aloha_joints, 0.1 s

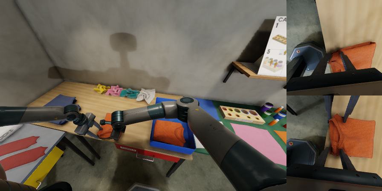R joints 73 -9 -103 95 -119 71 19, 434 248 21, 12 24 -96, 99 0 12, 48. L joints 89 79 -123 123 -105 48 -44, 427 389 21, 11 -24 -96, 99 0 12, 52. Torso joints 742. Base. Camera 138 18 676, 75 12 -65, 16 -99 0
[1.553, 1.371, -2.138, 2.155, -1.839, 0.835, -0.764, 0.41, 1.278, -0.154, -1.794, 1.665, -2.083, 1.237, 0.340, 0.37, 0.742, 0.000, 0.000, 0.000]

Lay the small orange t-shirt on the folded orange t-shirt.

[1.552, 1.371, -2.138, 2.156, -1.845, 0.832, -0.759, 0.41, 1.278, -0.154, -1.794, 1.663, -2.080, 1.237, 0.337, 0.37, 0.742, 0.000, 0.000, 0.000]
